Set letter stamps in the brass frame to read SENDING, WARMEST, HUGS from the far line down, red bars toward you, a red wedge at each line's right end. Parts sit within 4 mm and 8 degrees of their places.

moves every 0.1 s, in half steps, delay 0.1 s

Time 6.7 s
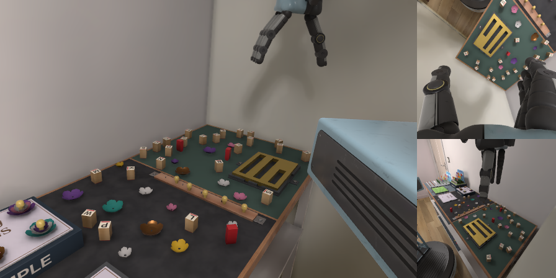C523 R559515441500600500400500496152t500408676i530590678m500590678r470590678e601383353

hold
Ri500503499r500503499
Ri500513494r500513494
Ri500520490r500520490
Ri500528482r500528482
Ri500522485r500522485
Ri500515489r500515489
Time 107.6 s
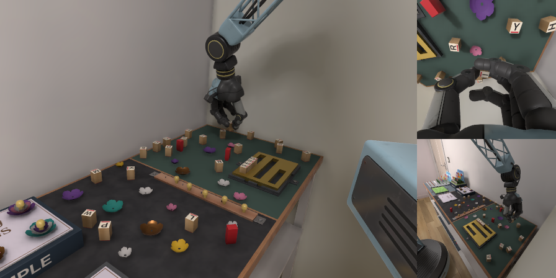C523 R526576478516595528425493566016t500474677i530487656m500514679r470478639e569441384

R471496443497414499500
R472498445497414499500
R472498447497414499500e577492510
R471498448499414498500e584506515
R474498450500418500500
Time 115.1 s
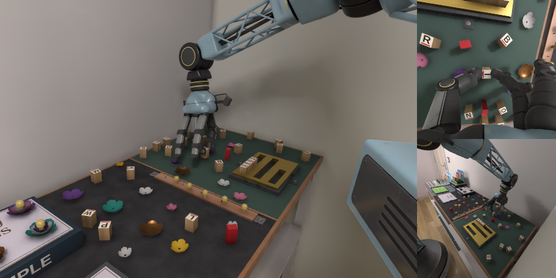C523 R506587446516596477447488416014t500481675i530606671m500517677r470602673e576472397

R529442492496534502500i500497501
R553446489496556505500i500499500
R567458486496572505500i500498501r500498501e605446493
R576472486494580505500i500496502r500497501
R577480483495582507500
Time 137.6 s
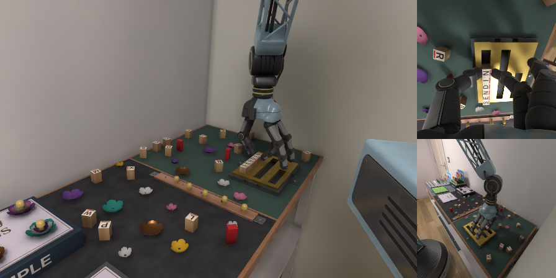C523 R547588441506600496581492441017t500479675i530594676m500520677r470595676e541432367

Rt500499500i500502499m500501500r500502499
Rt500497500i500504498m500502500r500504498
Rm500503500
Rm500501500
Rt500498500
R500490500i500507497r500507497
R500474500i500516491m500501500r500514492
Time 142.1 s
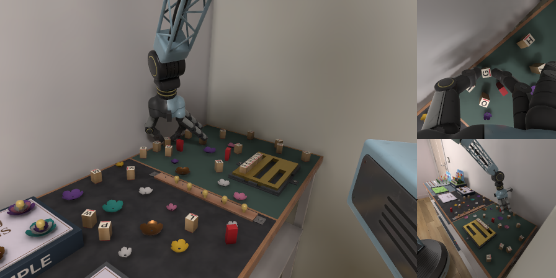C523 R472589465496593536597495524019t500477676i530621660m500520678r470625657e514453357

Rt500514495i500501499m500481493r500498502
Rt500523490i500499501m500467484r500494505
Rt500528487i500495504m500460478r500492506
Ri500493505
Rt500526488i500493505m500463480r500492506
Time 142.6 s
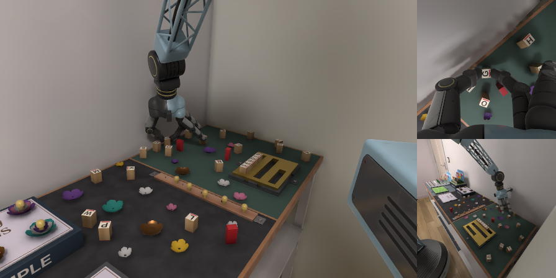C523 R472589465496593536597495524014t500480675i530617664m500516677r470618662e514453357

Rt500525489i500494504m500464481r500492505
Rt500524489i500493505r500492505
Ri500493504m500465482r500492505
Rt500523489i500495503r500492505
R502488499t500523490i500499500m500466483r500492505
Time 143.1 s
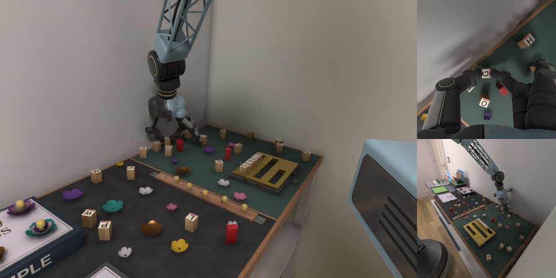C523 R472589465496593536597495524013t500480675i530607671m500517677r470607670e514453357

R502472499i500497501r500492504
R510450497500504500500
R526436493502510499500t500522490i500495503m500467483
R555434489501520497500i500495503r500497501
R587444482502532495500e500446462
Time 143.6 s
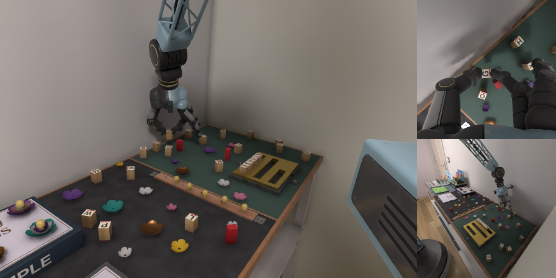C523 R475579465498593537598494520014t500480675i530601673m500517677r470597675e515446354

R610462477501540493500i500498501
R620480472501544493500
R625494471500544491500
R627502471500544491500
R625504471497544490500
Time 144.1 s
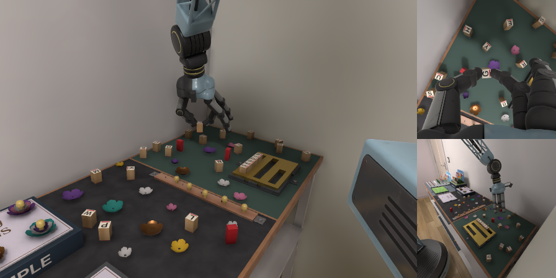C523 R503571458514592536598490486014t500480675i530598676m500517677r470594676e514435344

R627504471497544490500
R625506471497542490500
R620508472498542492500
R608512478496538493500
R592518482496530493500
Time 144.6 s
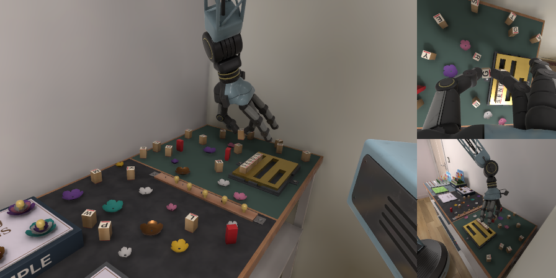C523 R536572449532591525585484449014t500480675i530598675m500517677r470594676e512435342

R562524486497520495500e503518519
R532528492498510496500
R512524498499504498500
hold
R499502498
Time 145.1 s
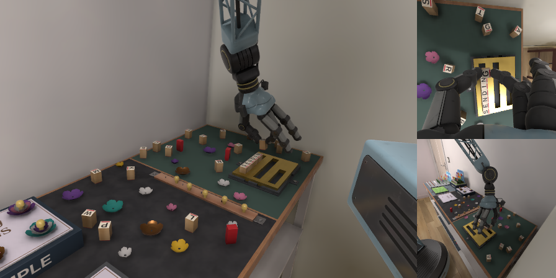C523 R550578446539591517575480437014t500480675i530598675m500517677r470594676e513439347

hold
R500500500
R498510501
R498530501498500501500
R498536501497500504500
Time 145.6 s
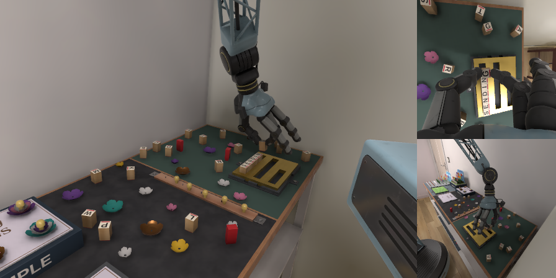C523 R550579446539591517575480437014t500480675i530598675m500517677r470594676e512440347

R498528501
R497514499
R496508502
R499508503504500507500
R507508496511500517500
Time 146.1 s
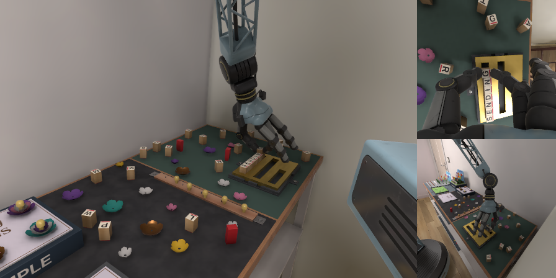C523 R549585446537591516575480437014t500480675i530598675m500517677r470594676e512444350

R507506492513500520500
R503506492510500515500
R501508493506500508500
R499508494
hold
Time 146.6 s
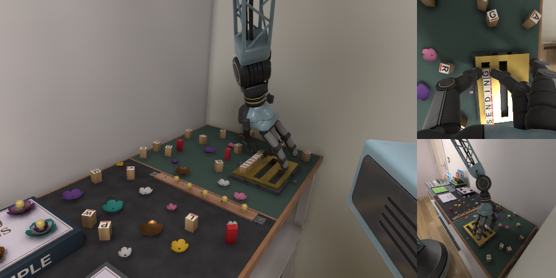C523 R550588445526593524576495436014t500480675i530598675m500517677r470594676e519437352

hold
Rt500511496m500483494
Rt500499500m500499500
Rm500501500
Rt500499500
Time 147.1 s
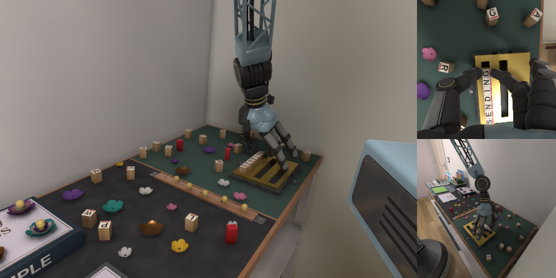C523 R550588445526593524576496436016t500479675i530598675m500518678r470594676e519436352

Rt500499500m500500499
hold
Rt500496500m500501499
hold
Rt500496500
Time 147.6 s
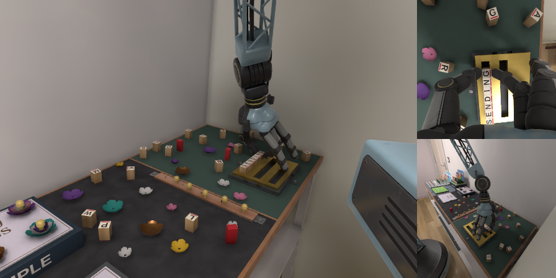C523 R550588445526594524576496436019t500478675i530598675m500520677r470594676e520436352

R500502500
R500492500t500500501
R500474500t500501500
R495454494498488501500i500508496m500501501r500508496
R482444482496466502500t500499500i500515491m500502501r500517491
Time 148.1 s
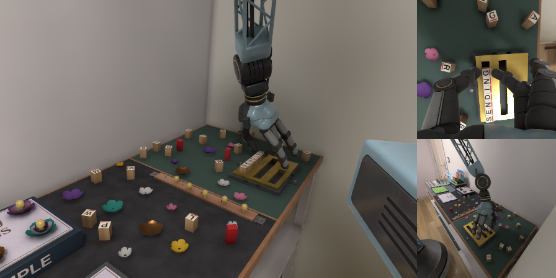C523 R550585445526593524577495437022t500476675i530598675m500521677r470595676e520435351

R471450470495444503500i500520487m500503501r500517491
R459468460495426503500t500498501i500516488r500516490
R450484456494416501500i500511491r500515489
R449490454491414500500i500508493r500512491
R448492455491414500500r500508493
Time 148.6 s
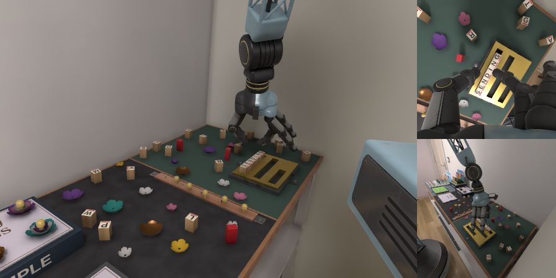C523 R539576435508595530600494493026t500474676i530620661m500523678r470619662e536416348

R448494457491414500500
R448496457493414499500r500502498
R448496457492414497500i500501499e592488538
R448498455494414497500r500503497e583496538
R447496458494414497500r500505496
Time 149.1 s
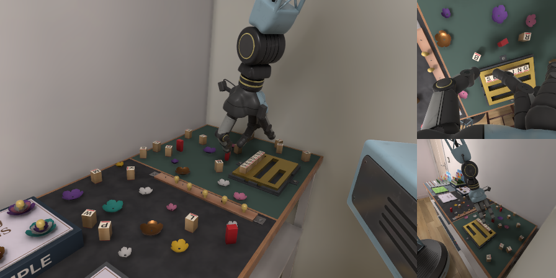C523 R524574423490597522573492568027t500474676i530624657m500524678r470622660e558408355

R446498456495414494500
R447498458495414494500r500504496
R446500456496414493500r500501499
R448500457499414494500
R446498456499414494500
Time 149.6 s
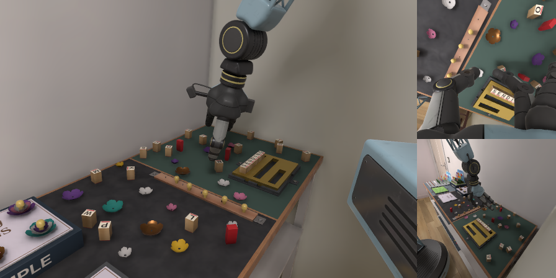C523 R510574411484598508501492600027t500474676i530625657m500524678r470625657e571410362

R446498456499416494500
R446500456502416495500e508528528
R446500456504414495500e502528526
R445500454504414495500e494528523
R443498455505416497500e488528520
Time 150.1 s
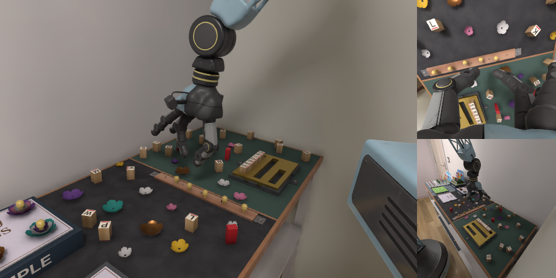C523 R495573400488599499428492569027t500474676i530625657m500524678r470625657e573417369

R445500454506416499500e487528518
R447500453506414499500
R446500456506414499500
R445500454507414501500
R446500456506416503500
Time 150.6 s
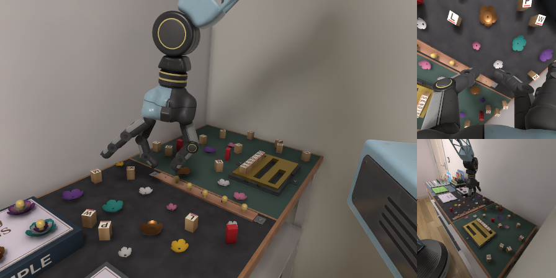C523 R480573388492600497400492495027t500474676i530625657m500524678r470625657e568424374

R448500455506416503500e486536521
R448502455507414505500
R447502453505414506500
R445502454503416505500
R446502456503416505500
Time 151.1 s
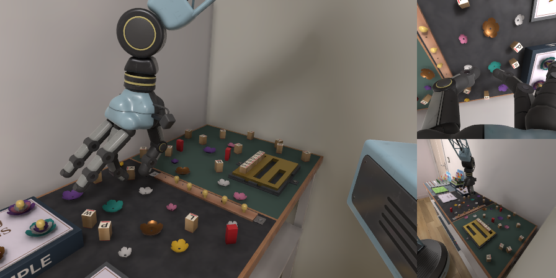C523 R465573375491600496435491424027t500474676i530625657m500524678r470625657e564433378

R446504456502414508500e484558526
R448504455500414509500e485564528
R451508458499418507500e478564523
R451514462499426507500
R464524469498444505500
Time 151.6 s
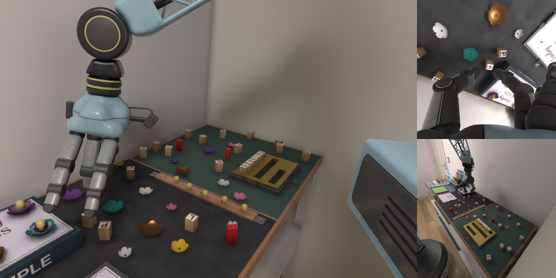C523 R451575364491599489509490401027t500474676i530625657m500524678r470625657e558449385

R484530486499472503500
R495526496499492503500
hold
hold
hold
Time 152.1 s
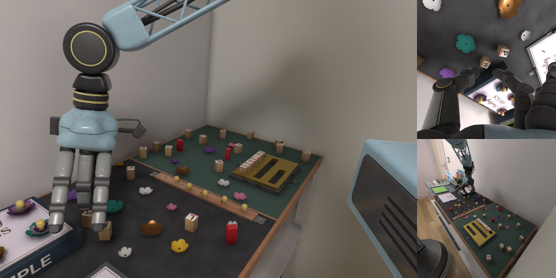C523 R447580361491599487528490405027t500474676i530625657m500524678r470625657e553458386

hold
R503520501t500498500m500503501
R504540500t500497500
R504544498
R502530499m500502500e493522504
R503516501e497514504
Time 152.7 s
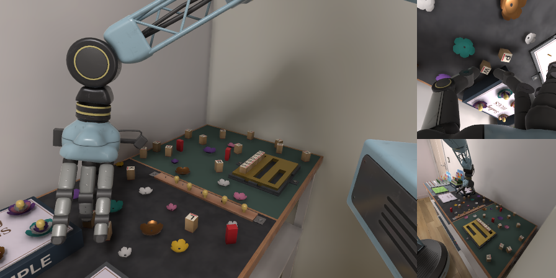C523 R447587361491599486528489405031t500472676i530625657m500526678r470625657e552461387

R501506502e498506501
Re497500499
hold
hold
hold
